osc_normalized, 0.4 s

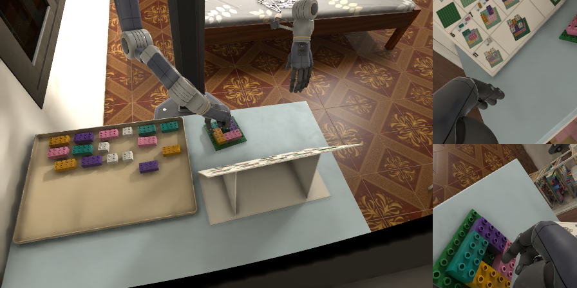R 484 133 53, 18 8 -98, -32 95 2, 23, tips 15 20 124, 15 73 125, 6 44 74, -10 40 64, -22 39 59. L 303 411 132, 0 0 -100, -100 0 0, 96, tips 15 12 123, 21 -106 124, 4 -106 125, -12 -107 122, -28 -104 102. Base. Camera 1063 81 836, -55 4 -84, 2 100 4

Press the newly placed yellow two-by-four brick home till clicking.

[0.042, 0.060, 0.027, 0.065, 0.227, -0.313, 0.52, 0.000, 0.000, 0.000, 0.000, 0.000, 0.000, 0.000, 0.000, 0.000, 0.000, 0.000, 0.006, 0.000, 0.000, 0.000, 0.000, 0.000, 0.000, 0.000, 0.000, 0.000, -1.00, 0.000, 0.000, 0.000, 0.000, 0.000, 0.000, 0.000, 0.000, 0.000, 0.000, 0.000, 0.000, 0.000, 0.000, 0.000, 0.000, 0.000, 0.000]
